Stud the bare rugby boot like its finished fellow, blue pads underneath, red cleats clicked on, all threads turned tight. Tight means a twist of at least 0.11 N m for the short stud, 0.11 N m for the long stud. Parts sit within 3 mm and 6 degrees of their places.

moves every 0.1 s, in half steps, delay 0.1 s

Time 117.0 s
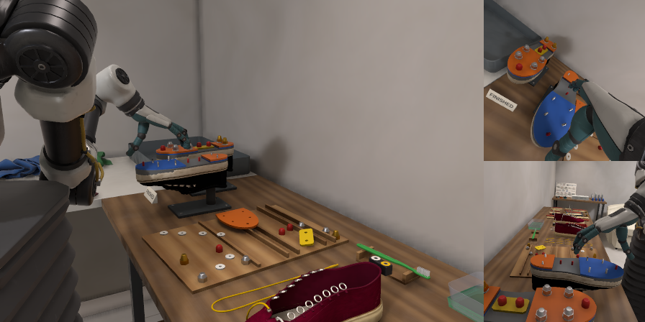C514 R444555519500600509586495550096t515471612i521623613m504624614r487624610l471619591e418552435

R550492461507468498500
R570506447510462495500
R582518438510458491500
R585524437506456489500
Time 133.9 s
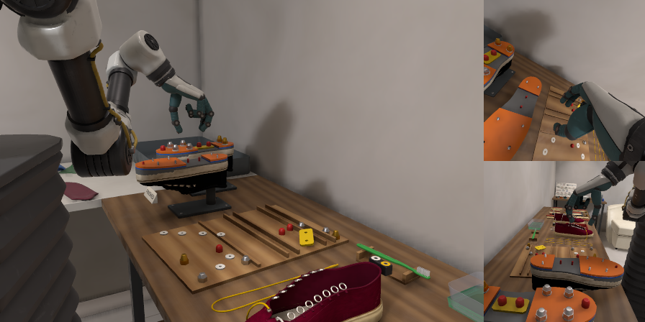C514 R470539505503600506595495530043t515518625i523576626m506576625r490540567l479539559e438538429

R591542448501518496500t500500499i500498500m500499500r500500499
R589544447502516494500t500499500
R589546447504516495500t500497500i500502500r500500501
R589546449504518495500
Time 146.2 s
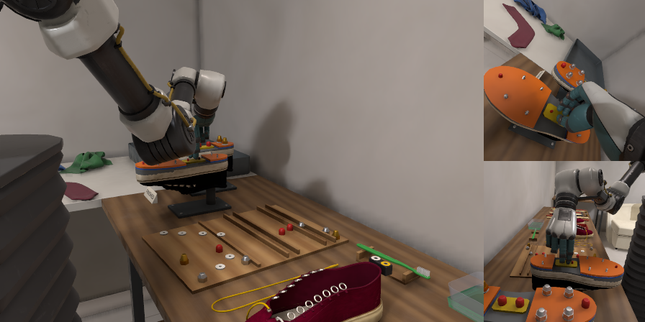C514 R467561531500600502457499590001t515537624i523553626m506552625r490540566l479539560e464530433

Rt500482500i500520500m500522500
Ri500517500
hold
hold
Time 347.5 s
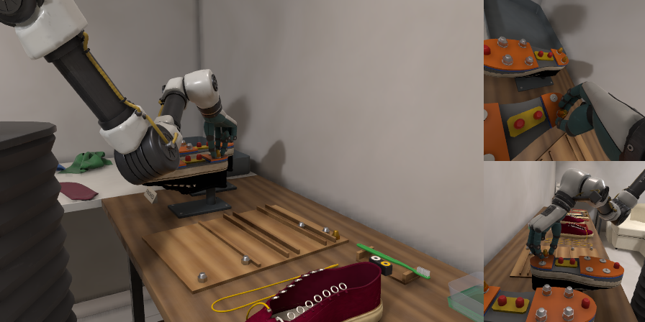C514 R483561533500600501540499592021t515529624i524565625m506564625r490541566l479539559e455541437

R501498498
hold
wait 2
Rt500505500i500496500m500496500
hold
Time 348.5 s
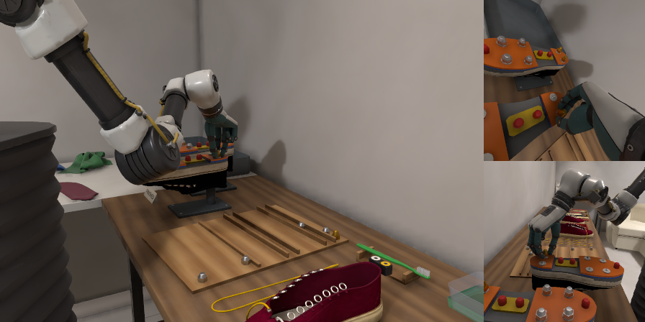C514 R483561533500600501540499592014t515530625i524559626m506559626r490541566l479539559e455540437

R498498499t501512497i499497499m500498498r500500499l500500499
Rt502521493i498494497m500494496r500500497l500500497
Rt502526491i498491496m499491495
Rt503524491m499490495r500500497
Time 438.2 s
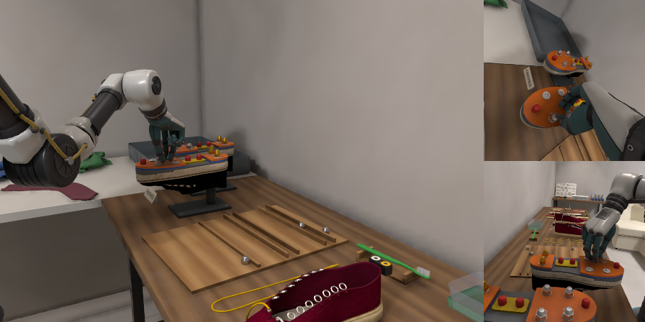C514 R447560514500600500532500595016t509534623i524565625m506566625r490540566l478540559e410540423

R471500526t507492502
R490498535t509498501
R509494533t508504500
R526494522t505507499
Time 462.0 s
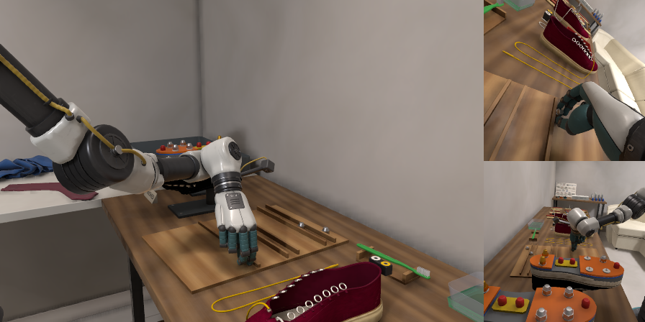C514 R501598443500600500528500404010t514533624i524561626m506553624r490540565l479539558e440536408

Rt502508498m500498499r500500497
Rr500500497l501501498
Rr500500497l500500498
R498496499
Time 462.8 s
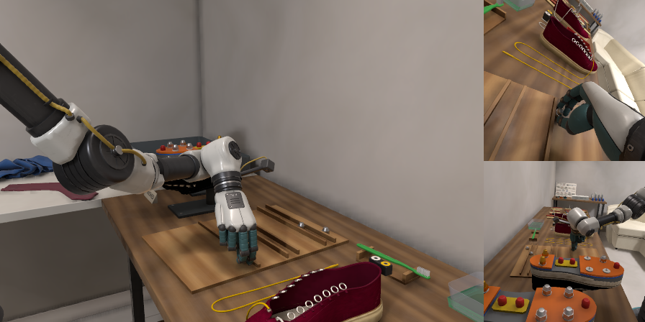C514 R501597443500600500528500404009t514533624i524561625m506552624r490540558l479540553e440536408

R497456501501492498500
R491446512501476498500t502504499i499495499m500501500r499501500l500500501
R482438532501456498500t500503499i500498500r499500501
R471438551501438498500t499502500i500500501m500499500
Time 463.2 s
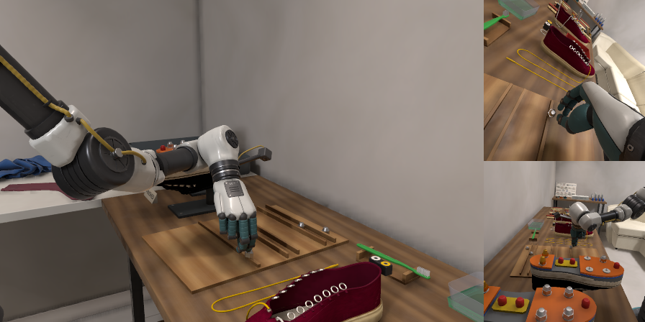C514 R500588445501600501539501408002t516537623i523556624m506552624r490542558l478541553e440538403

R464442564501430498500t499501501i501499501m500498501r500499508l501498507
R457444572500424500500i500497501
R455446577500422500500t500502501i500496500
R452446578500422500500t500504500i500495500
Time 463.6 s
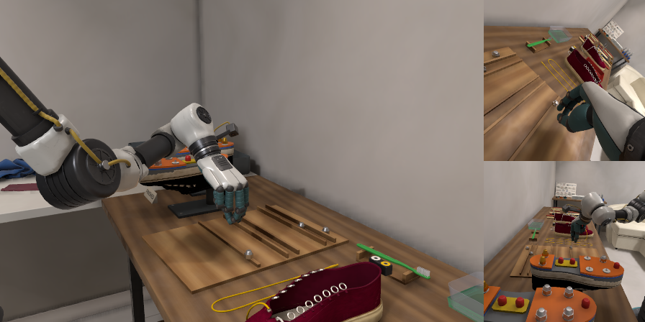C514 R494578456501600502574500432000t515538624i524555626m506551625r490540564l479539558e435541403

R457454565500436500500t500504500
R474472537500464500500t500503499i500498499m500498499l500500499
R491490512500488500500t500507497i499496498m500496498r500500498l500501498
Rt501509497i499496498r500500497l501500497
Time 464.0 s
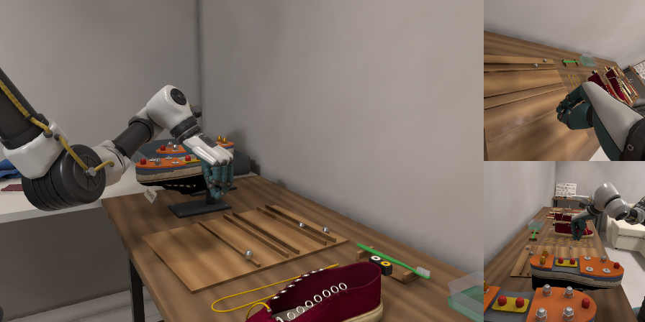C514 R486570469500600501595500470000t515541624i524551625m506550625r490541566l479539560e428543406

Rt500504499i499498500m500498499l501500497
Rr500500497l501500497
Rr500500497
Rr500501498l500501499 B498496504
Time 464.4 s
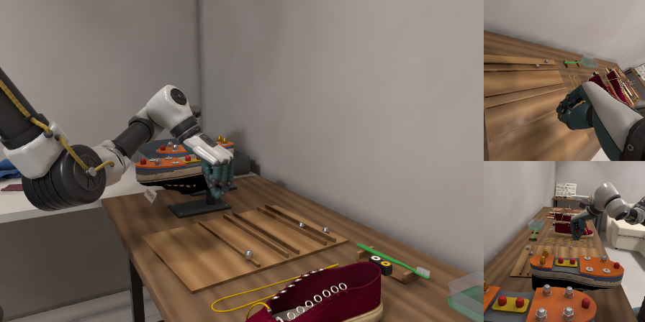C514 R486570469500600501595500470000t515541624i524551626m506550625r490540563l479539556e428543406

Rl500501499 B496489511
R501496498 B494481518
B492474523
B489468528
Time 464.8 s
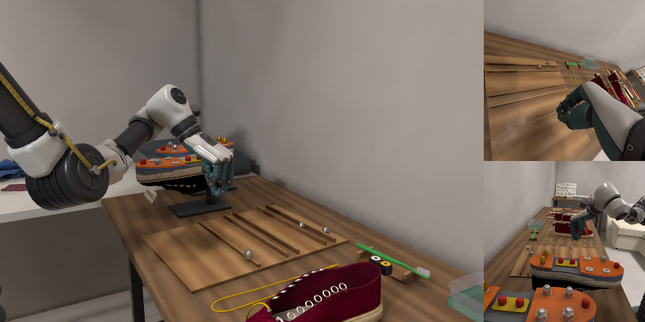C514 R488570472500600501596500474000t515541624i523550626m506550625r490541561l479540555e434543405

B488464533
B487461536
B487460538
B487459538
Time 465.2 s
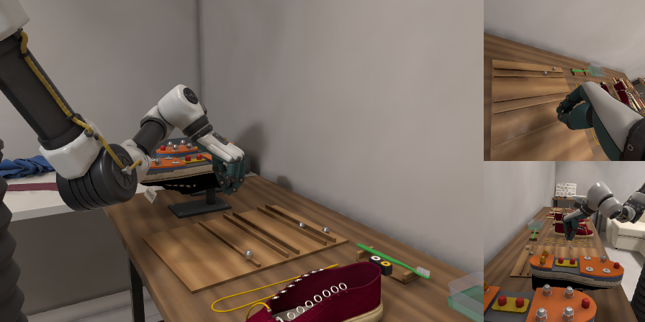C514 R494570476500600501599501483000t515541624i523550626m506550625r490541561l479540555e447543406

B487460537
B488462535
B489466532
B490472526
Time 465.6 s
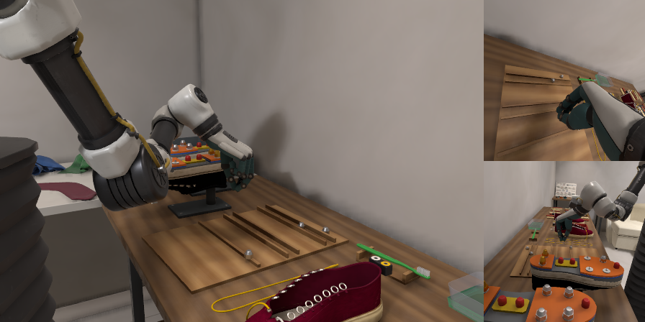C514 R498570482500600501600501493000t515541624i523550626m506550625r490541561l479540555e456543407

B492478520
B495485514
B498493507
hold
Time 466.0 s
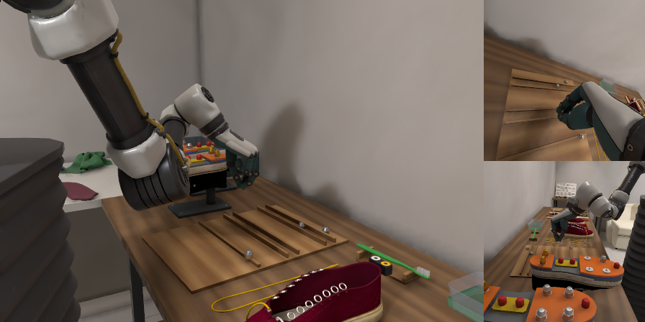C514 R501570486499600501600501500000t515541624i523550626m506550625r490541561l479540555e464543408

hold
hold
hold
hold
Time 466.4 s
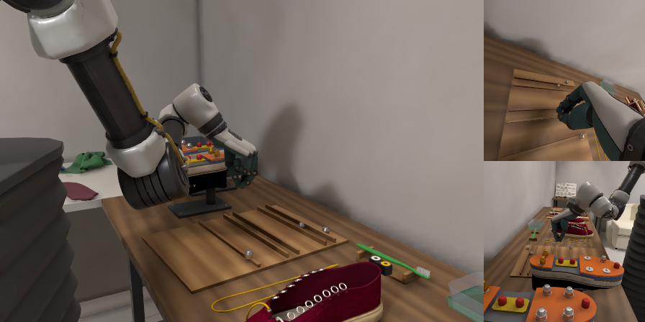C514 R500570486500600501600500500000t515541624i523550626m506550625r490541561l479540555e464543408

hold
hold
hold
R496494499
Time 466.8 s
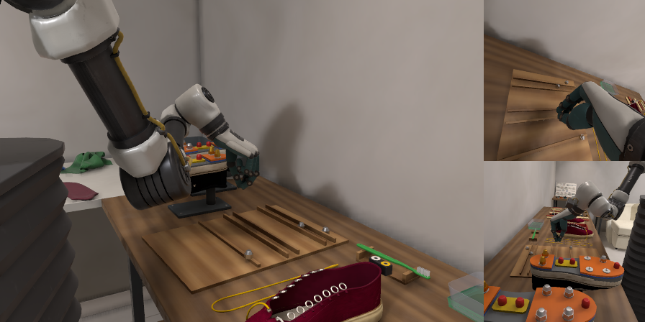C514 R501570486499600501600501500000t515541624i523550626m506550625r490541561l479540555e464543408

R499482497t500502499i500500499m500501500l500500501
R501472492500498500500t500495500i500506500m500507500r500500502l500500502
R502478477500492500500t500489500i501513500m500513500r500501503
R500494458500488500500t500487500i501514500m500514500r500501503l500500502
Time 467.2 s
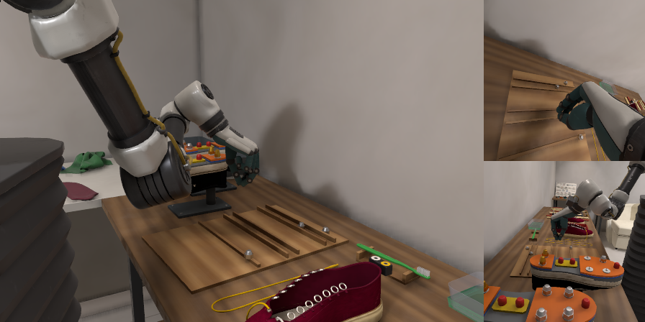C514 R501567485499600501600501501000t515540624i523553625m506553625r490541562l478540556e466543407

R502514437500484500500i500510500r500500502l500500502
R504526418498480499500
R506536408498476499500r500499501
R505542404499474497500r500499501l501500501
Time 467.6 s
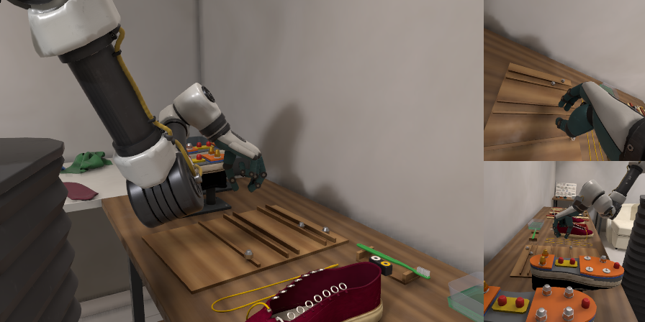C514 R501570474500600501599500511022t515528624i524565625m506565625r490542564l478540558e472546394

R503544403500476500500
R504546408500476500500r500499501l500499501
R503546420500478500500l500499501
R502548437498482499500
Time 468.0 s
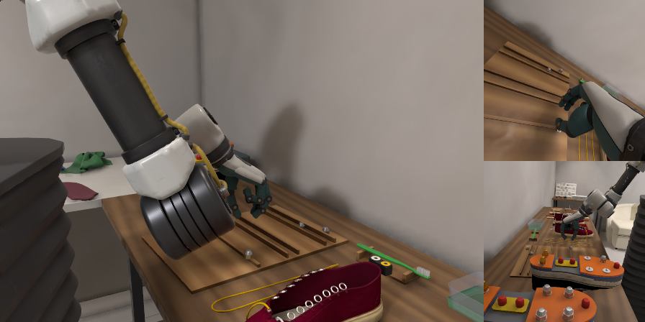C514 R503580453500600501595500530023t515528624i524566625m506566625r490540566l478539559e486541362

R500544464
R498536487500496500500
R498522499500498500500
hold
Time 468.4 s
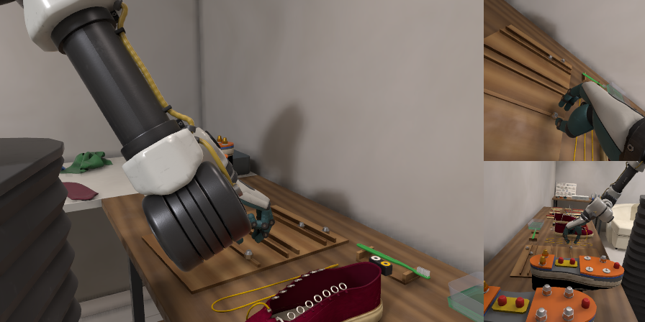C514 R503589446500600500593500537023t515528624i524566625m506566625r490540566l478539560e485540356

hold
hold
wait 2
R497496503
R496496505
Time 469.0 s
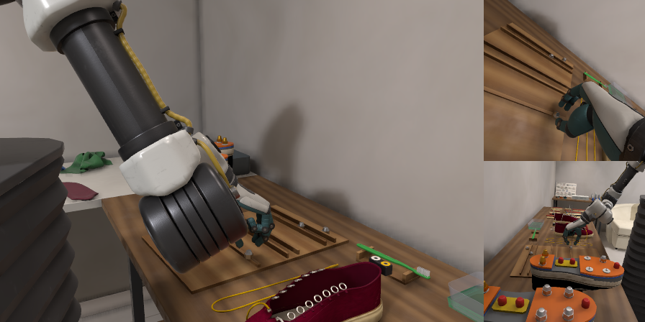C514 R503589446500600500593500537023t515528624i524566625m506566625r490540566l478539560e485540356

hold
hold
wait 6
R501508498
R501520496
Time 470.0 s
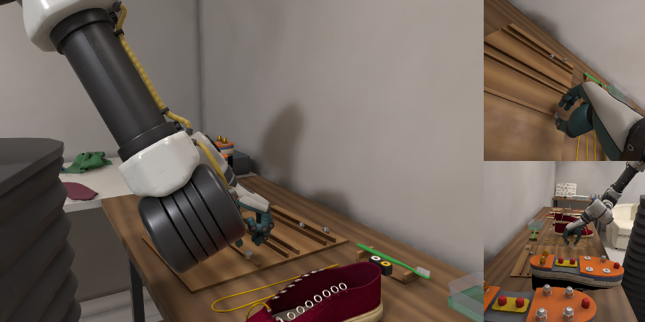C514 R503589446500600500593500537023t515528624i524566625m506566625r490540566l478539560e485540356

R499524497
R497522501
R499516502
R497512501
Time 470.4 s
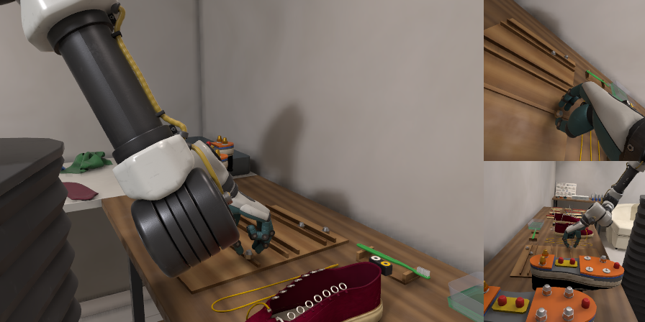C514 R504594446500600500593500537023t515528624i524566625m506566625r490540566l478539560e482542356

R497506501
R497502501
hold
hold
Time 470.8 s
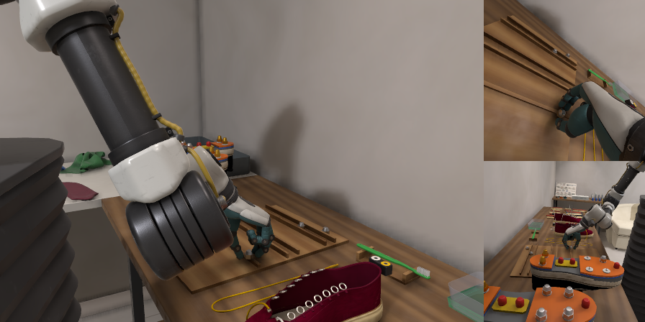C514 R503596446500600500593500537023t515528624i524566625m506566625r490540566l478539560e482542356

hold
Rt500504500i500495500m500496500
R498500499
Ri500495500m500496500
Rt500503500i500495500m500496500
Ri500495500m500496500
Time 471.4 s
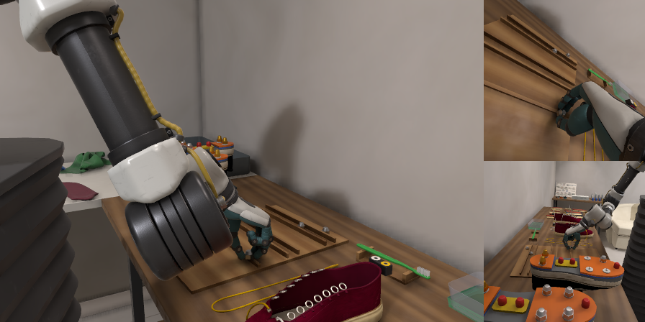C514 R503596446500600500593500537016t515531624i524561625m506562625r490540566l478539560e481542355

Rt500498500i500499499m500496500
Rt500501500i500498499m500500499
R499498502t501507498i499497499m500499499r500500499l500500499
Rt501511497i499496499m500498499r500500497l501500497
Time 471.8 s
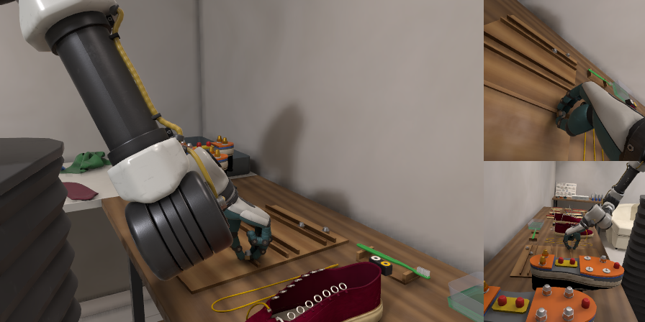C514 R504596446500600500593500537014t515530624i524559625m506559625r490540566l478539560e482542355

Rt501509498
Ri499495499m500496499r500500497l501501497
Rr500500497l501501497
Rt500507498
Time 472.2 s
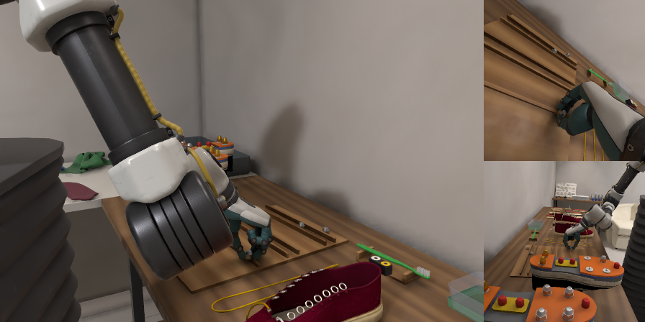C514 R504596446500600500593500537012t515533624i524558625m506560625r490540563l479539557e482542356

Rr500500497l500500498
Rr500500497l500500498
hold
R497496501r500501498l500501498
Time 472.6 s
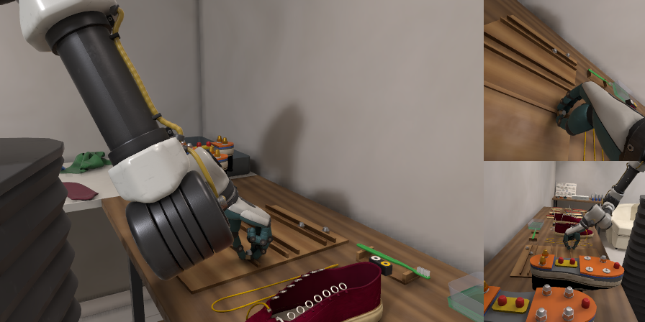C514 R504596446500600500593500537011t515532624i524558626m506559625r490540559l479540553e482542356

R497494501
R497492501
R497490501r499501499l500501499
R497488501
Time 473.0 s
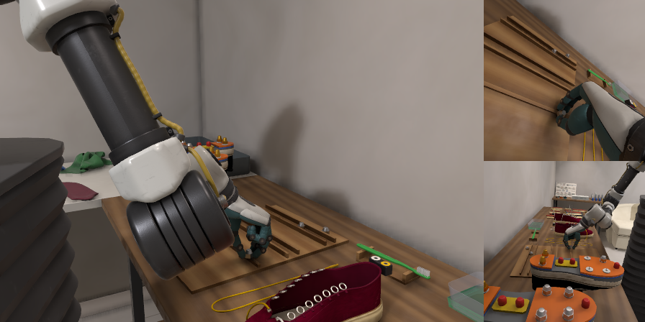C514 R504595446500600500593500537011t515532624i524558626m506559625r490541557l479541552e482542356

R497484501
R497486501r500501499
hold
hold
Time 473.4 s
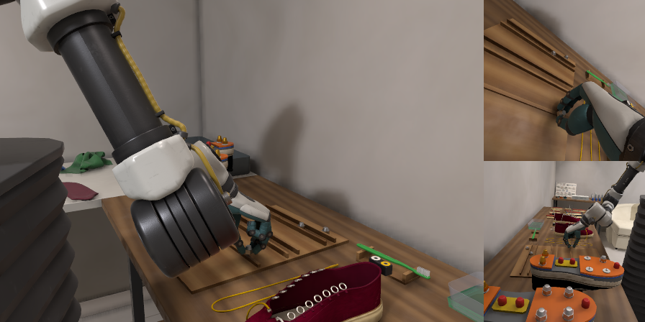C514 R503593446500600500593500537011t515532624i524558626m506559625r490542556l478542551e483541356

R497496501
hold
R497494501
R497478501500498500500
R495458507500496500500
R482438525500488500500
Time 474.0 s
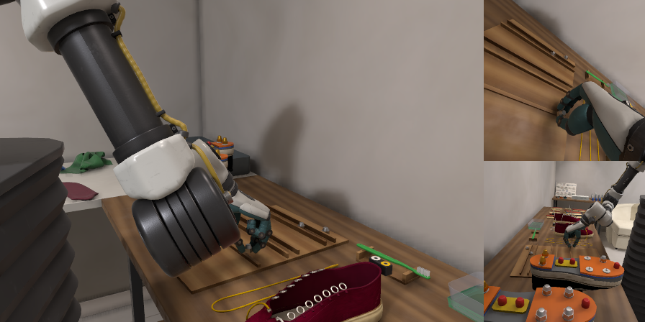C514 R503592446500600500593500537011t515532624i524558626m506559625r490542556l478542551e484541355

R468428546498480499500
R455428567500474500500
R446436578500470500500
R442442583500468500500
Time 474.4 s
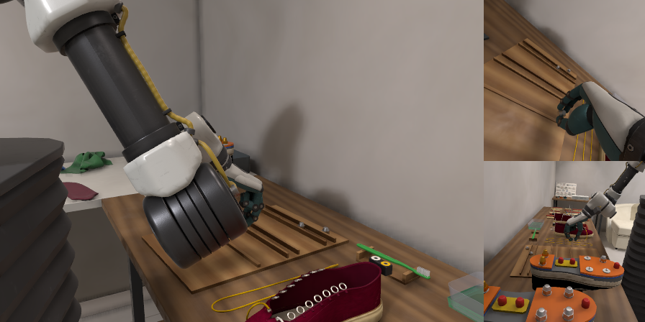C514 R497577456500600500586500551011t515532624i524558626m506559625r490542556l478542551e481544366

R441442585500466500500
R441446585500466500500
R440448584500466500500
R439448586502466501500
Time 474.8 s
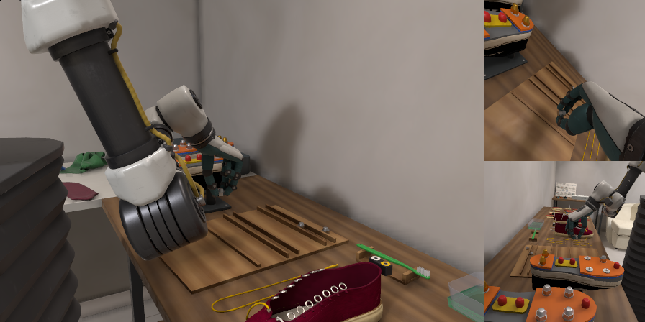C514 R485566473500600500572500569011t515532624i524558626m506559625r490542556l478542551e468549384

R440448584502468501500
R440450584500468500500
R440452584500466500500
R439452586502464501500
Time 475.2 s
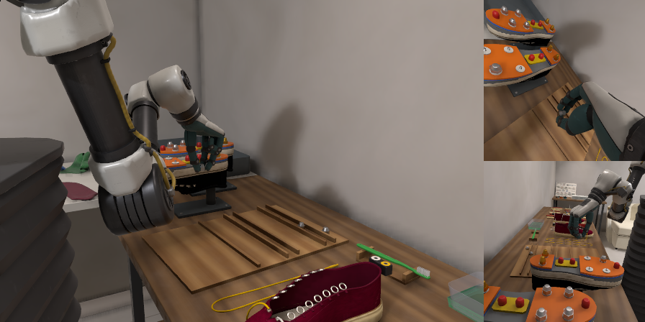C514 R473557491500600500554500584011t515532624i524558626m506559625r490542556l478542551e455547403

R440454584502466501500
R440458583500466500500
R442466577501468498500
R452486563503472499500
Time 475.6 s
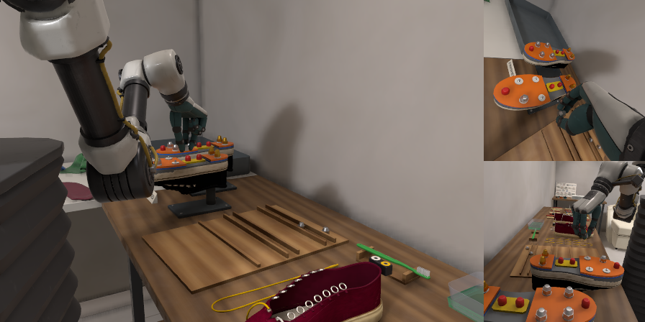C514 R461548508500600499532501595011t515532624i524558626m506559625r490542556l478542551e446539419

R465510543502480501500
R484526522502488501500
R494532506
R499524497
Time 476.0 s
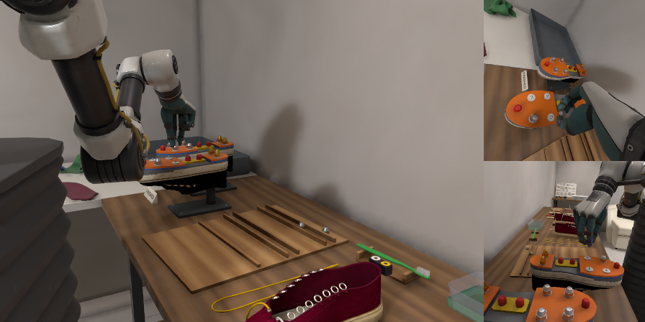C514 R456551517500600500519500598011t515532624i524558626m506559625r490542556l478542551e444538421

R497508497500500500500
hold
hold
R499496497
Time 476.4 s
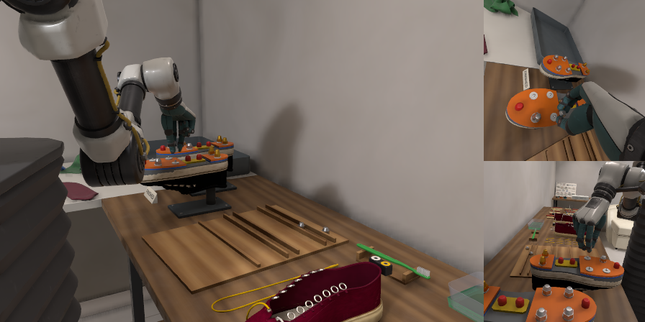C514 R455553517500600500519500598011t515532624i524558626m506559625r490542556l478542551e444538421

hold
hold
R500496494
hold
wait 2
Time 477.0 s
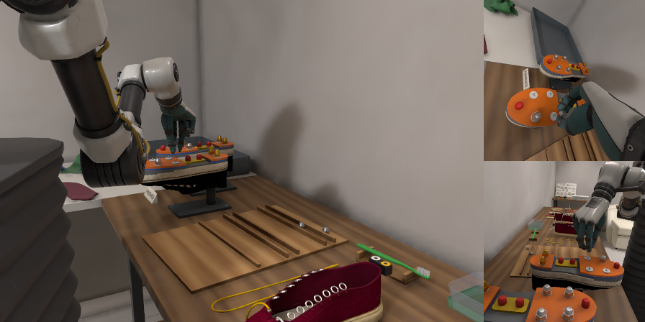C514 R456553516500600500519500598011t515532624i524558626m506559625r490542556l478542551e444538420

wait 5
R498506499
R498514499
R496520499
R496516499
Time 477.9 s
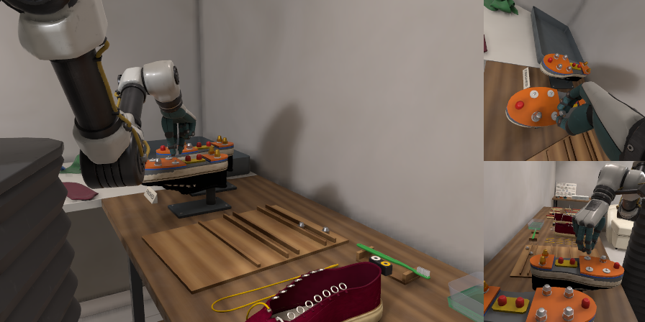C514 R456556516500600500519500598011t515532624i524558626m506559625r490542556l478542551e444539420

R497514497
R499510497
R499506497
R498504499
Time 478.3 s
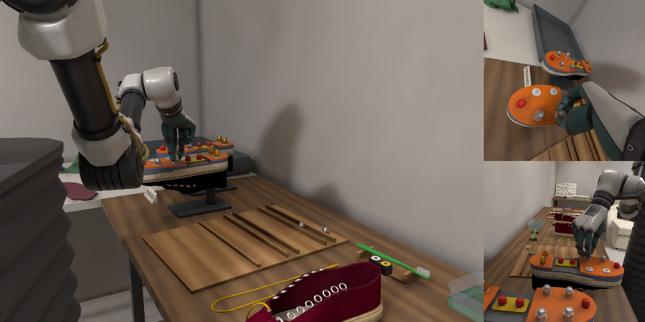C514 R455559516500600500519500598011t515532624i524558626m506559625r490542556l478542551e444540419

hold
hold
hold
hold
R499496497500534500500t500509497m500495497r500501500
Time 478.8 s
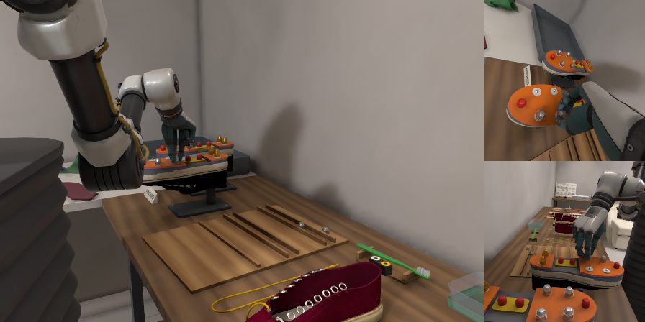C514 R455560516500600500519500598011t515532624i524558626m506559625r490542556l478542551e444540418

R499496497500570500500t500514496i499493497m499492496
R499496497500588500500t500515495
R498496499501590498500t501516495i499492497m499492496
R498496499501590498500
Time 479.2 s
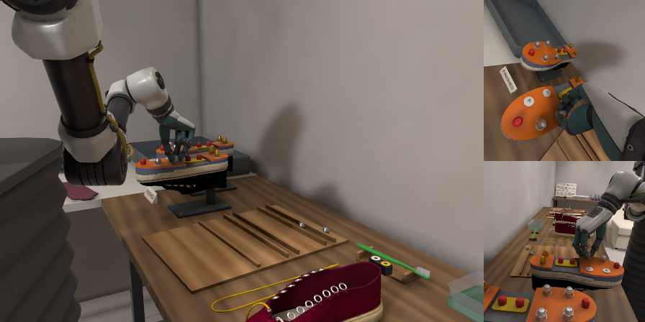C514 R456560516499600500561501579010t515533624i524557625m505559624r490543556l478542551e437538420

R499496497500588500500
R499496497500590500500
R499496497498584499500
R499494497499554497500
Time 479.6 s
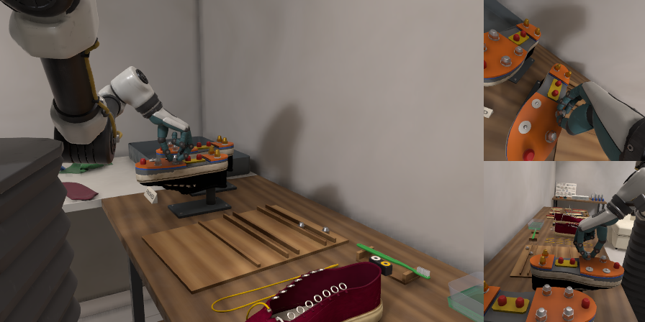C514 R456560516500600500598500522009t515534624i525557625m505558624r490543556l478542551e429527432

R499494497501522498500
R499496497t501512496i498494498m501494498
Rt501509497i498495498m501495498
hold
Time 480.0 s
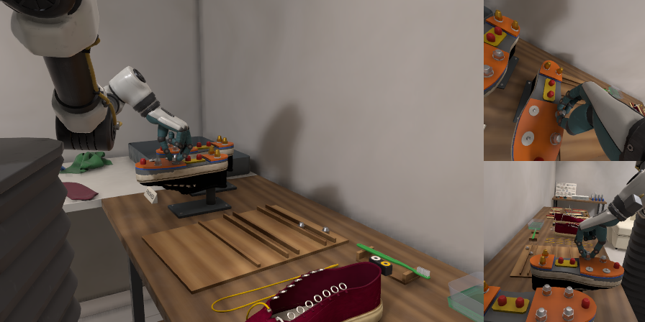C514 R456560516500600500599500512010t515534624i524557625m506559625r490543556l478542551e429525434

Rt501510497
hold
R498498499
hold
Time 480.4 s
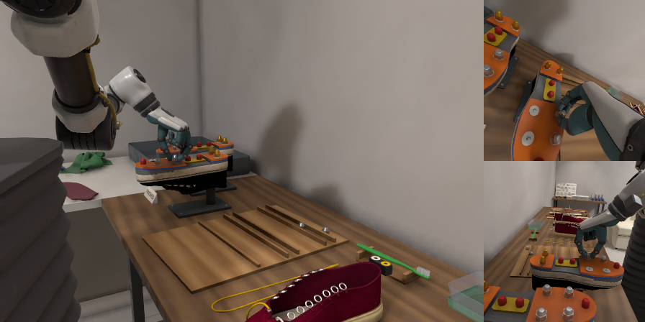C514 R456560516500600500599500512010t515533624i524557625m506559625r490543556l478542551e429525434

hold
hold
Rt501505499i499498499m500497499
Rt500499500i500499500m500499500
Rt500498500i500502500m500502500
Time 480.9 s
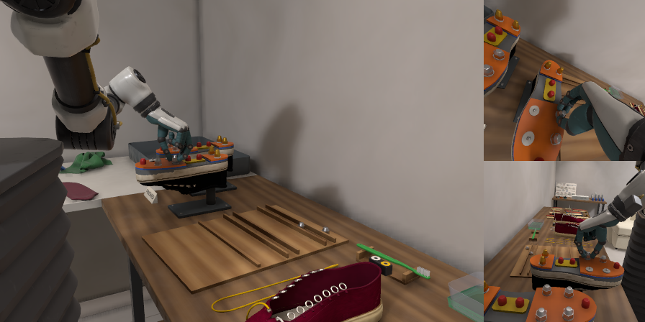C514 R456560516500600500599500512011t515532624i524557625m506559625r490543556l478542551e429525434

Rt500496500i500504500m500504500
Ri500504500m500504500
Ri500503500
Rt501500500i500504500m500502500r500498502l500499501
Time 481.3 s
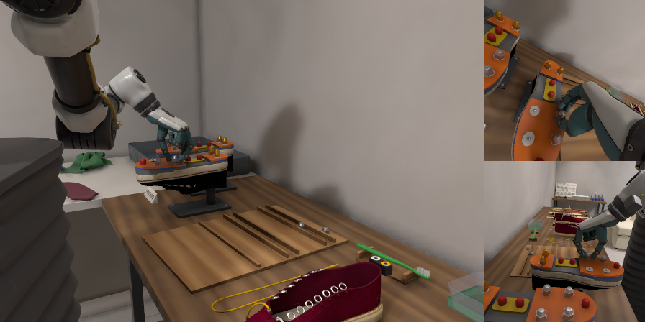C514 R456560517500600500599500512019t514529624i524561625m506563625r490543556l478542551e429525434

Ri500504500r500499504l500499503
R501496498m500502500r500497505l500499503
R506496500r500499507l501498506
R512496507l500499503
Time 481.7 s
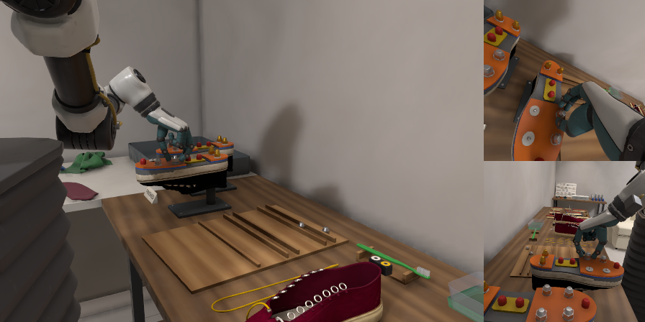C514 R456560517500600500599500512021t515529624i524565625m506565625r490540561l478540554e429525434

R513496517l500500503
R518496521r500500502l500500502
R526496516
R532496499
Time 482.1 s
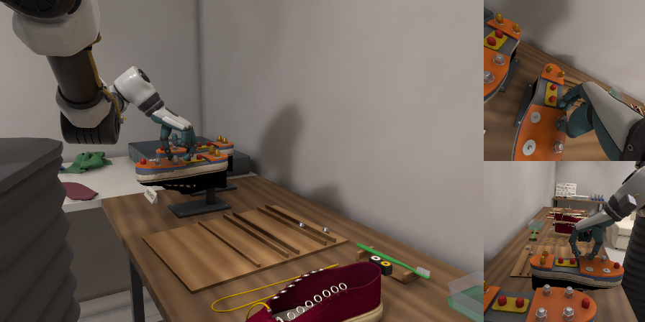C514 R459560520500600500599500512026t515525625i524565625m506565625r490540565l478539558e432522437

R530494483t499505499
R513496471
R498496463500500500500t497502500
R481498470
